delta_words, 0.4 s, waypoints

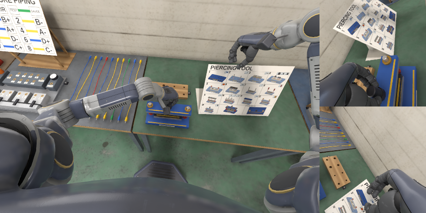R 283 370 380, 0 100 0, -37 0 93, 17, tips 15 31 125, 23 63 125, 6 63 125, -10 40 66, -21 39 60. L 48 614 336, -1 100 0, -83 -1 -55, 17, tips 16 -31 124, 24 -62 125, 5 -63 126, -10 -40 62, -21 -39 57. Base. Head 8 62. Camera 764, 0 88 47, 100 0 0

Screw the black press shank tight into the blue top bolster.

R right 1 tipaway 0 open 1t500500500i500499500m500500500r500500500l500500500 L up 1 cw 38 close 15t499486496i499507498m501509497r500500496l500500497 B500500500
